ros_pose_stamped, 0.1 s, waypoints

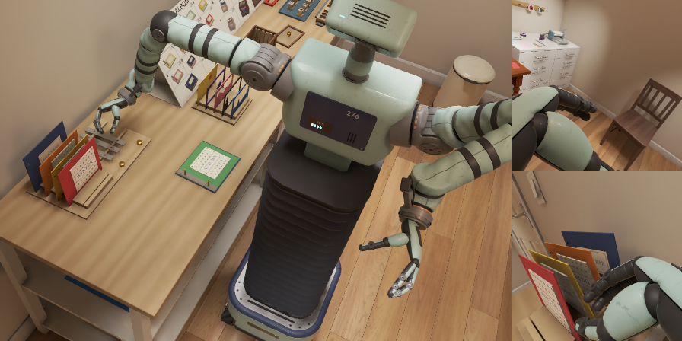R 181 -672 129, 78 40 -49, 45 -89 -1, 17, tips 13 25 104, 20 54 106, 5 55 105. L 497 206 498, 68 -58 -44, -61 -78 9, 81, tips 13 10 103, 18 -89 104, 3 -89 105. Base. Camera 1059 99 1322, -62 -18 -76, -41 90 11
right_pose: {position: {x: 0.1807, y: -0.6724, z: 0.1293}, orientation: {x: -0.839, y: -0.196, z: -0.492, w: 0.120}}
right_gripper: {position: 0.0172}
right_thumb: {thumb_x: 0.0129, thumb_y: 0.0247, thumb_z: 0.1045}
right_index: {index_x: 0.0199, index_y: 0.0544, index_z: 0.1058}
right_middle: {middle_x: 0.0053, middle_y: 0.0547, middle_z: 0.1052}
left_pose: {position: {x: 0.4970, y: 0.2055, z: 0.4981}, orientation: {x: 0.810, y: -0.255, z: 0.486, w: 0.208}}
left_gripper: {position: 0.0806}
left_thumb: {thumb_x: 0.0127, thumb_y: 0.0103, thumb_z: 0.1033}
left_index: {index_x: 0.0178, index_y: -0.0890, index_z: 0.1043}
left_middle: {middle_x: 0.0034, middle_y: -0.0895, middle_z: 0.1053}
base: {forward: 0.0000, left: 0.0000, turn_left: 0.000}

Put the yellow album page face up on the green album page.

right_pose: {position: {x: 0.2043, y: -0.7019, z: 0.1155}, orientation: {x: -0.797, y: -0.047, z: -0.602, w: -0.011}}
right_gripper: {position: 0.0173}
right_thumb: {thumb_x: 0.0130, thumb_y: 0.0246, thumb_z: 0.1045}
right_index: {index_x: 0.0199, index_y: 0.0552, index_z: 0.1049}
right_middle: {middle_x: 0.0053, middle_y: 0.0548, middle_z: 0.1052}
left_pose: {position: {x: 0.4978, y: 0.2056, z: 0.4977}, orientation: {x: 0.810, y: -0.254, z: 0.486, w: 0.208}}
base: {forward: -0.0002, left: -0.0002, turn_left: 0.001}
